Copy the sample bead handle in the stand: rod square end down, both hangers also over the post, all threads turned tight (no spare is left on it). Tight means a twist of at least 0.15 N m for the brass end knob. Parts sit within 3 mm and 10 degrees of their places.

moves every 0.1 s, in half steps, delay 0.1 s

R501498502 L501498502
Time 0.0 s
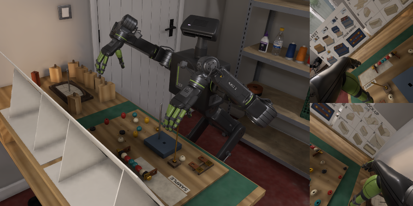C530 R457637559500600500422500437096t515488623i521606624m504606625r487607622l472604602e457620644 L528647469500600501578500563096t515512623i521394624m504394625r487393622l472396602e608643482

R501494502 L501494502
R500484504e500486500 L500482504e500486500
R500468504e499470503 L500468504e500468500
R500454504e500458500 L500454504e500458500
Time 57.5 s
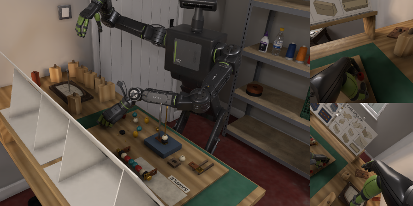C530 R428607598500600500440500420096t515488623i521606624m504606625r487607622l472604602e441607676 L450705544470590533573500568019t517478606i517430607m507457574r490460566l478461560e558656526

Lt500498500i500505500
Lt500498500i500505500
Lt500498500i500505500
Lt500497500i500505500
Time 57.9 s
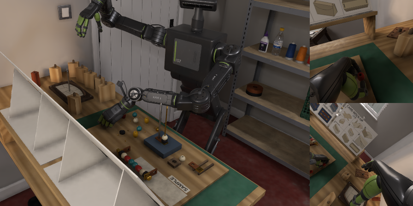C530 R428607598500600500440500420096t515488623i521606624m504606625r487607622l472604602e441607676 L450705544470590533573500568012t517474606i518436608m507457574r490460566l478461560e558656526

Lt500496500i500505500
Lt500500499i500501499
Lt501498498i501503498m500500498r500500498l501499498
Lt501495498i501505497m500500497r500500497
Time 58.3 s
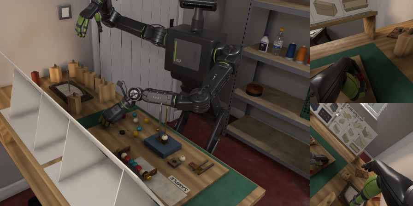C530 R428607598500600500440500420096t515488623i521606624m504606625r487607622l472604602e441607676 L450705544470590533573500568011t517473606i518438608m507457574r490460566l478461560e558656526

Lm500500497r500500497l501499497
L508492498t500494498i501507497m500500497r500500497
L515480494m500500497r500500497l501500498
L529466483m500500497r500500497l500500498
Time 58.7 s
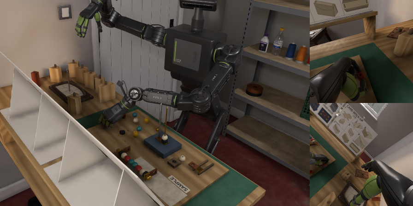C530 R428607598500600500440500420096t515488623i521606624m504606625r487607622l472604602e441607676 L451704544470590533573500568008t518471606i518438608m507457570r490460562l479460556e558656526

L545452475m500500497r500500497l500500498
L558444464
L566438460m500500497r500499497l500499498e556466457
L567434458e559460458
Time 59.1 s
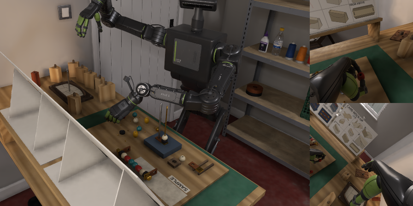C530 R428607598500600500440500420096t515488623i521606624m504606625r487607622l472604602e441607676 L460694538469590532573500568008t518470606i518438608m507456566r490460559l479460554e566653519

L568432460e560458462
L567432458m500499498r500499499l500499498e560462468
L565428458
L563426459
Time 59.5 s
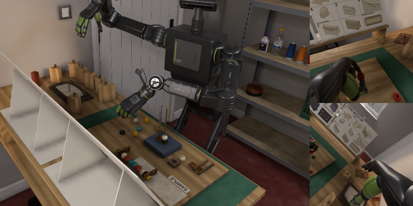C530 R428607598500600500440500420096t515488623i521606624m504606625r487607622l472604602e441608676 L474679529469590532573500568008t518470606i518438608m507456564r490459557l478459552e580645510

L561426460m500499499r500499499
L561426458
L561426458
L565430458
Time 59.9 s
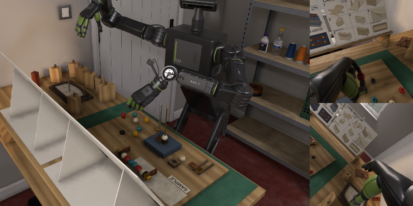C530 R428607598500600500440500420096t515488623i521606624m504606625r487607622l472604602e441608676 L487664519469589532573500568009t518470606i518438608m507455562r490458556l478458551e593637506

L569434459499502498500e559464496
L576444460e568466499
L584456459
L586470461
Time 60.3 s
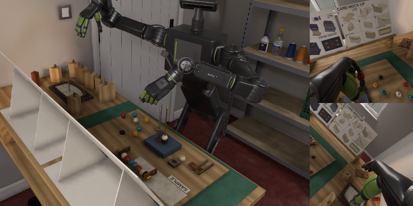C530 R428607598500600500440500420096t515488623i521606624m504606625r487607622l472604602e441608676 L502651510470590532573500568009t518470606i518438608m507455562r490458556l478458551e606629505

L583480464
L571492471
L548502480
L528506490
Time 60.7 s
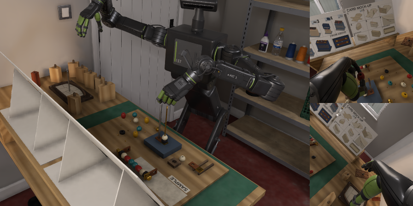C530 R429606598500600500440500420096t515488623i521606624m504606625r487607622l472604602e441608676 L518648503470590532573500568009t518470606i518438608m507455562r490458556l478458551e622628508

hold
hold
hold
hold
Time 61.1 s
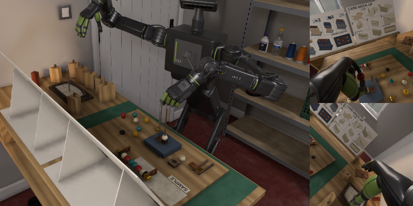C530 R428607598500600500440500420096t515488623i521606624m504606625r487607622l472604602e441608676 L520649502470590532573500568009t518470606i518438608m507455562r490458556l478458551e625629509

L499502498
L498508499
L498514499
L500514500
L502508501
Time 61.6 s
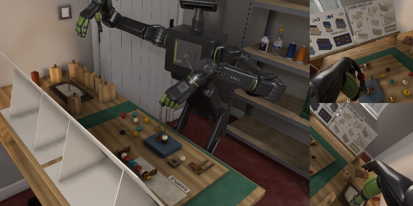C530 R428607598500600500440500420096t515488623i521606624m504606625r487607622l472604602e441608676 L519651502470590532573500568009t518470606i518438608m507455562r490458556l478458551e625630509

Lt499496498r499499500
hold
hold
L501508502t499495497i502509495
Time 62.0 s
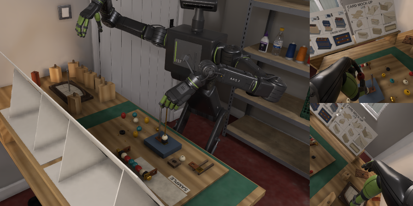C530 R428607598500600500440500420096t515488623i521606624m504606625r487607622l472604602e441608676 L519652502470590532573500568009t518470607i518438608m507455562r490457556l478458551e625630509

L501516502i502510495
L502524501t500494497
L502528501
L502532501
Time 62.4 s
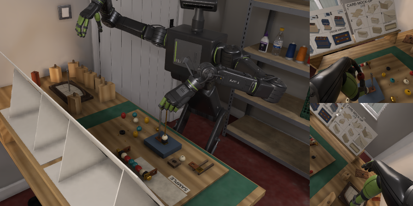C530 R428607598500600500440500420096t515488623i521606624m504606625r487607622l472604602e441608676 L519655502470590532573500568009t517470607i518438608m507455562r489457556l478458551e626631509

L502530499
L502530501
L502528501
L502530501
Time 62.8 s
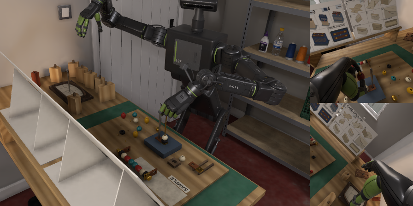C530 R428607598500600500440500420096t515488623i521606624m504606625r487607622l472604602e441608676 L519662502470590532573500568009t517470607i518438608m507455562r489457556l478458551e627634510

L501530502
L501530502e502504501
L502528501
L502528499
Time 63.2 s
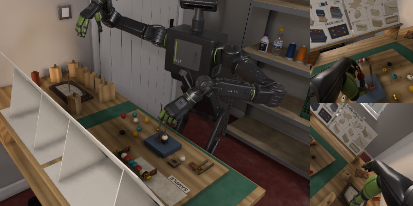C530 R428607598500600500440500420096t515488623i521606624m504606625r487607622l472604602e441608676 L519669502470590532573500568009t517470607i518438608m507455562r489457556l478458551e627636510

L502530501
L502530501
L502528501
L502530499
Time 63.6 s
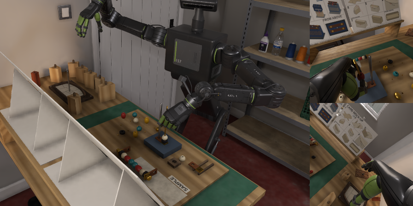C530 R428607598500600500440500420096t515488623i521606624m504606625r487607622l472604602e441608676 L519676502470590532573500568009t517470607i518438608m507455562r489457556l478458551e628638511

L501530502
L501530502
L501530502
L502526501
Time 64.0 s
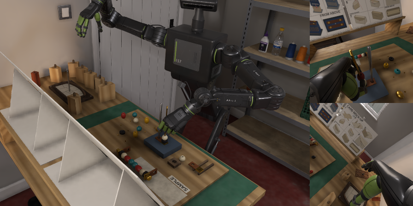C530 R428607598500600500440500420096t515488623i521606624m504606625r487607622l472604602e441608676 L519683502470590532573500568009t517470607i518438608m507455562r489457556l478458551e628641511

L502520501t500496498i501507497
L502508501t500499499i500503499
L502502501t500501500i500499500
Lt500504501i500497500
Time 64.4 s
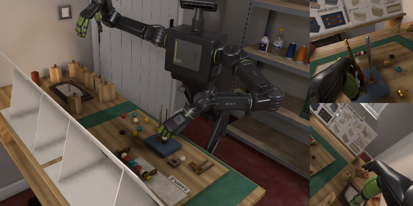C530 R428607598500600500440500420096t515488623i521606624m504606625r487607622l472604602e441608676 L519687502470590532573500568009t517470607i518437608m507455562r489457556l478458551e628642512

Lt500505500i500495499
Lt499510500i499489499m500501505r500502503l501502504
Lt499506499i499492499m500502507r500501503l500501503
Li499496500m500502507r500502506l501502505
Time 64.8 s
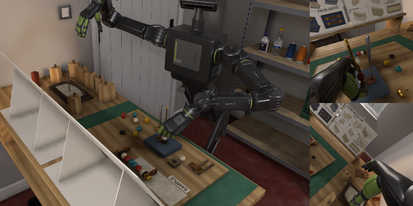C530 R428607598500600500440500420096t515488623i521606624m504606625r487607622l472604602e441608676 L519687502470590532573500568019t517477607i517431608m507455564r489458557l478459552e628642512

L502496499m500500506r500500504l500500503
L512494492m500500505r500500504l500500503
L525490487l500500502
L547484489r500500502
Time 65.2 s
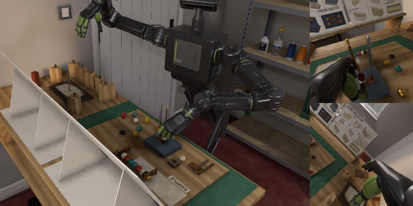C530 R428607598500600500440500420096t515488623i521606624m504606625r487607622l472604602e441608676 L520687501470590532573500568023t516480606i516426608m507457573r490459563l478460557e629642512

L563480501l501500501
L567484529l501500501
L556492557r500501501
L529502579l500500501
